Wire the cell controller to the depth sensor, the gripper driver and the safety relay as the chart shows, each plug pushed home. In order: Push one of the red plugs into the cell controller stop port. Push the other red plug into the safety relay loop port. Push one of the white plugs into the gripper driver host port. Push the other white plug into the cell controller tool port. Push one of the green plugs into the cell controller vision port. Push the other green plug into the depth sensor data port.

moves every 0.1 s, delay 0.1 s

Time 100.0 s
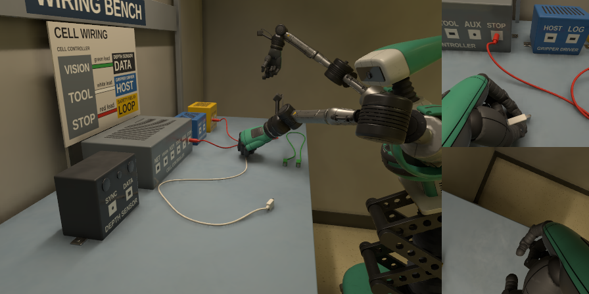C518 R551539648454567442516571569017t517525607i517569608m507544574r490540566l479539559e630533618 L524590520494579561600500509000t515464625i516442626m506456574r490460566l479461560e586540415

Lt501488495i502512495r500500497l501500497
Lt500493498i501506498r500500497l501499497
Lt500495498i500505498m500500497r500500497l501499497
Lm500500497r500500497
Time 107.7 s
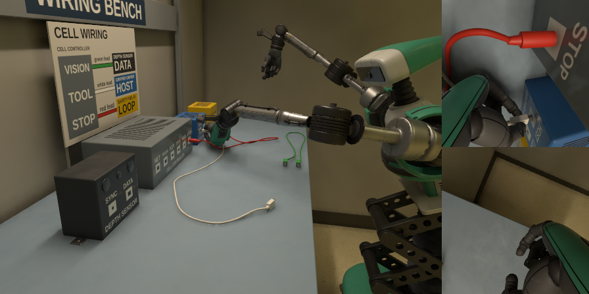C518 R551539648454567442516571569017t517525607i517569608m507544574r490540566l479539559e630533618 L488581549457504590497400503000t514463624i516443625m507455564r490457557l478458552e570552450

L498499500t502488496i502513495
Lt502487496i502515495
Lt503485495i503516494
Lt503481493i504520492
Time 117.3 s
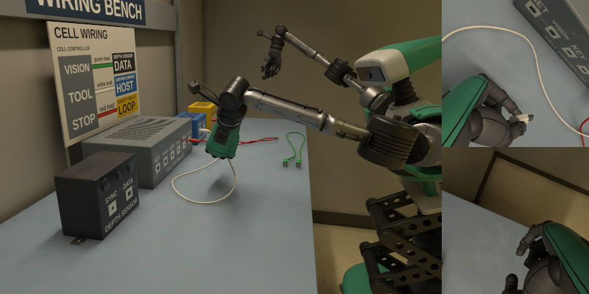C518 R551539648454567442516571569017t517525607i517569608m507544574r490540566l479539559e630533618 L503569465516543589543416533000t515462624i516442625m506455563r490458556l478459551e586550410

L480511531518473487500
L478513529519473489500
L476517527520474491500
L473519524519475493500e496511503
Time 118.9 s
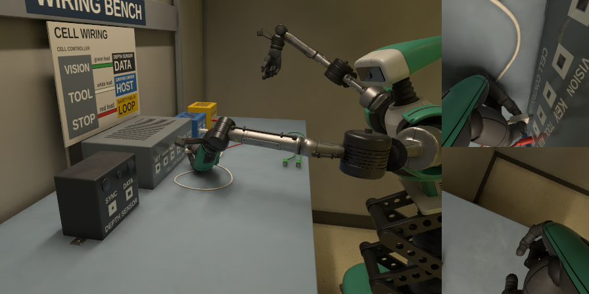C518 R551539648454567442516571569017t517525607i517569608m507544574r490540566l479539559e630533618 L478581489458501591499400501000t516462624i516442626m506456564r490457557l478458552e579559418

L493499502499500499500
L495499501
L496498500
Lt502491497i502510497r500500499l501500499
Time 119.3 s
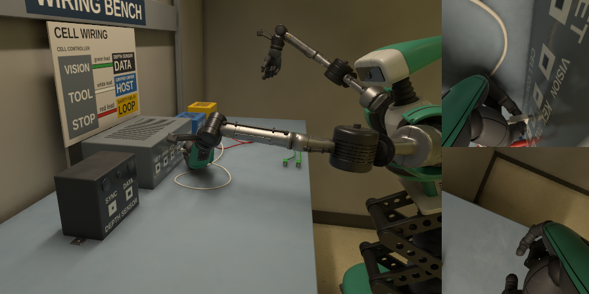C518 R551539648454567442516571569017t517525607i517569608m507544574r490540566l479539559e630533618 L475580490458505591496400503000t515462624i516442626m506456564r490457557l478458552e576558424

L498499501t502489496i502511496m500499499
Lt501487496i502514495
Lt502485495i503516494
Lt503481493i504521492
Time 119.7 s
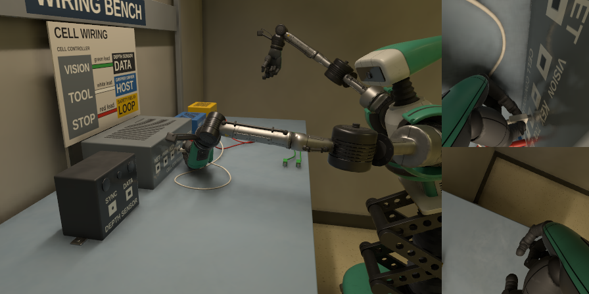C518 R551539648454567442516571569017t517525607i517569608m507544574r490540566l479539559e630533618 L474580490458505591495400503000t515461624i516442626m506455563r490458556l478458551e575558425

L499499502500497500500t504471486i506530485
L499499502500495500500t505469484i505534482
Li504534481
L498497502
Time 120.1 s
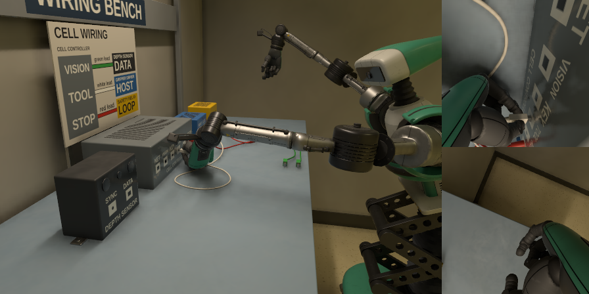C518 R551539648454567442516571569017t517525607i517569608m507544574r490540566l479539559e630533618 L474581490455505589495400503000t513459623i517441626m506455563r490458556l478458551e576558424

L497496502
L495496502t507471485i507534482
L494495503501499501500
L493494504
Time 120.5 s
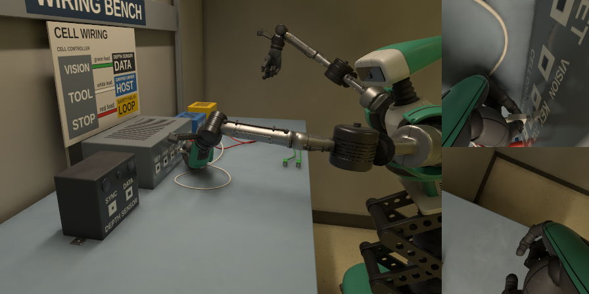C518 R551539648454567442516571569017t517525607i517569608m507544574r490540566l479539559e630533618 L474581490455506589494400504000t512459623i516441626m506455563r490458556l478458551e576558424

L491494504
L490494505
L490493505
L490493505
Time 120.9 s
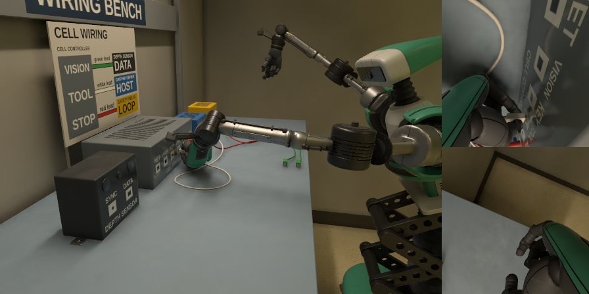C518 R551539647454567442516571569017t517525607i517569608m507544574r490540566l479539559e630533618 L472580490455506589494400503000t511457622i515440626m506455563r490458556l478458551e575558426

L491494505
hold
hold
hold
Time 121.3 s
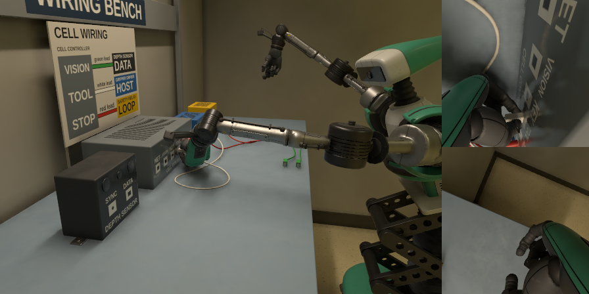C518 R551539648454567442516571569017t517525607i517569608m507544574r490540566l479539559e630533618 L471580491455506589494400504000t510456622i515439626m506455563r490458556l478458551e574558428

L496496503
L500498502
L502499501
L504500501
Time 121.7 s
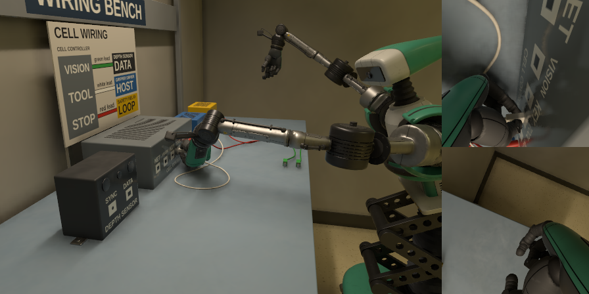C518 R551539648454567442516571569017t517525607i517569608m507544574r490540566l479539559e630533618 L472580491454505589494400503000t512457622i515439626m506455563r490458556l478458551e574558427

Lt506472486r500499499
L503499501
hold
hold
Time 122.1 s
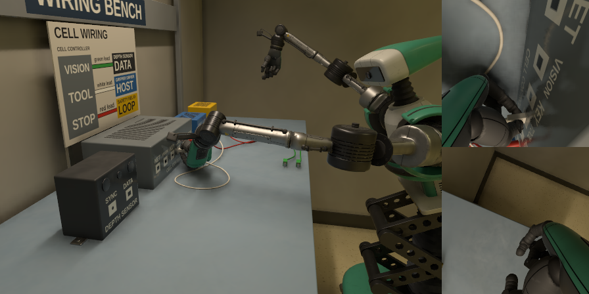C518 R550539648454567442516571569017t517525607i517569608m507544574r490540566l479539559e630533618 L472580491454505588495400503000t512458623i516441626m506455563r490457556l478458551e575558425

Lt506470484i507534482
Rt500498504i499503505
Rt500489513i497514514
Rt500476517i497528516
Rt498469512i499531509
Rt500474504i501520501
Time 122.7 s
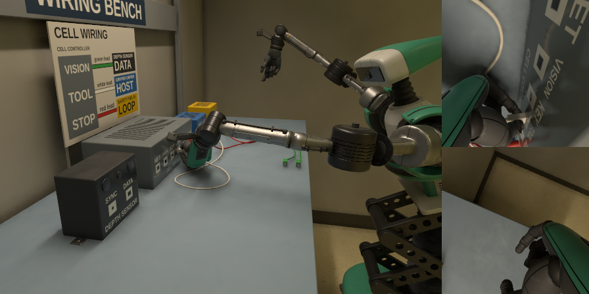C518 R550539648454567442516571569036t517514620i514585623m507544574r490540566l479539559e630533618 L472580491454505588495400503000t513458623i516440626m506455563r490457556l478458551e575558425

Rt498486499i501508499
Rt499494498i501502499
hold
Rt499503501i500498501 L502498501500501500500t504477489i505527488
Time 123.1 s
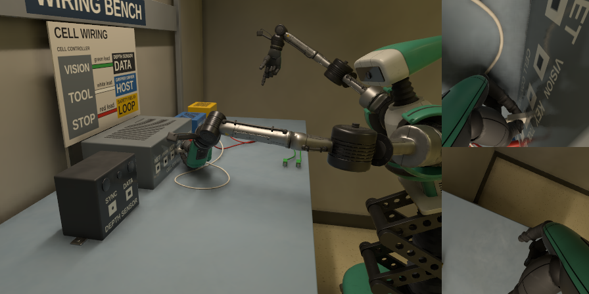C518 R550539648454567442516571569071t516489623i515605624m507544574r490540566l479539559e630533618 L472580491454505588495400503000t513458623i516440626m506455563r490457556l478458551e575558425

Rt500509502i500495501 Lt501492497i501510497
Rt500514501i500490500 Lt500501500i500499500
R501499500t500512500i500488500 L501499501t500501500i500499500
Rt500510499i500490499 L502499499t500502500i500499500
